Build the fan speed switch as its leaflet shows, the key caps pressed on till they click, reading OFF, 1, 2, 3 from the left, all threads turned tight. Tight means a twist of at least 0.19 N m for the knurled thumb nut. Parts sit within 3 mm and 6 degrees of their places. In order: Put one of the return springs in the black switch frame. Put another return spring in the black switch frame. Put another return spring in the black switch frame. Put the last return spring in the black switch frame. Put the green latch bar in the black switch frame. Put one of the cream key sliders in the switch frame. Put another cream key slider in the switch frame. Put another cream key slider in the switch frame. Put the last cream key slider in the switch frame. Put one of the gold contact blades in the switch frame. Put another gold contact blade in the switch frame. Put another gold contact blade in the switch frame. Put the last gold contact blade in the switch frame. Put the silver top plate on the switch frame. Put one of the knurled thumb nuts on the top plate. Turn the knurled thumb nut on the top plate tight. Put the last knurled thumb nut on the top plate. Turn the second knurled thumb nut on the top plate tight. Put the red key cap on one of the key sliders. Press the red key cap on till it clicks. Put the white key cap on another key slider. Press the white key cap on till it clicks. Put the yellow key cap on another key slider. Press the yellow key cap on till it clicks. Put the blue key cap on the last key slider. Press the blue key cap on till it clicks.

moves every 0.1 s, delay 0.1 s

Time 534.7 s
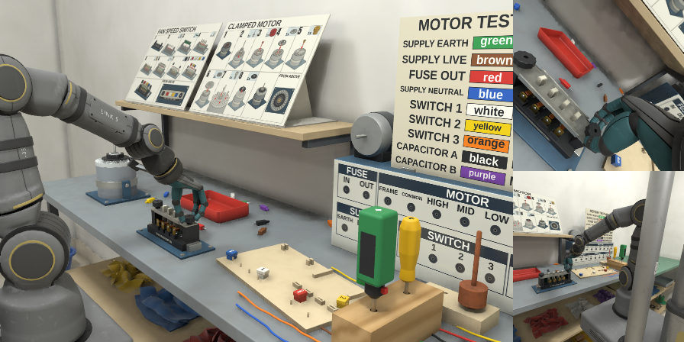C513 R463591517500600500578500562018t513524604i520555605m505555605e401513441

R501500500500527500500
R501500500500533500500
R501500499500536500500t504526489i498487496m498486494
R501500499500537500500m498485493e503502519
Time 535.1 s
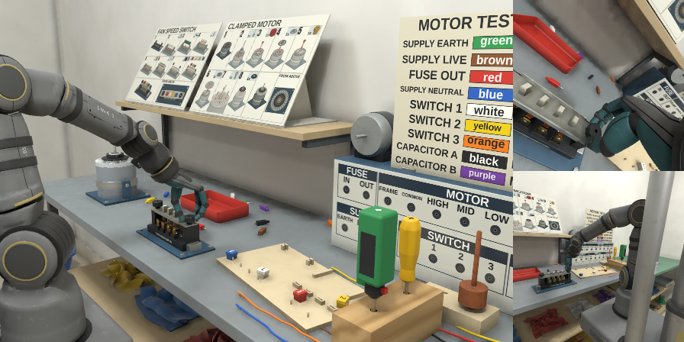C513 R463591517500600500592500539018t510524604i520553605m506556605e400513444

R501499499500537500500t506526489
R501499500500537500500t507526489i497486495
R501499500501537500500t507527488
R501499500501537500500t508530486i497484494m499483492
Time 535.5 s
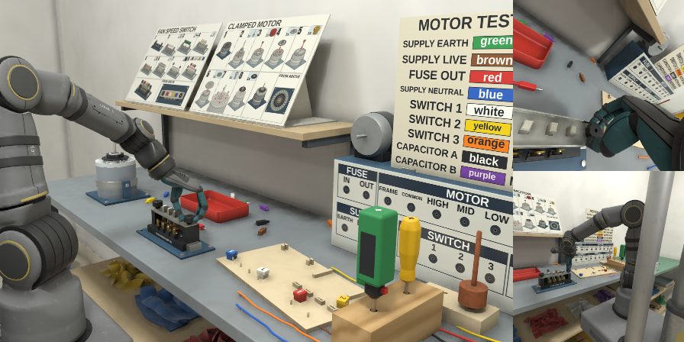C513 R463591517500600500600500500017t510525604i521554605m505555605e401514450

R501500499500531500500t509533483i497482493m499482491
R501500499500521501500t509534483
Rt510533482
R501500499500504501500
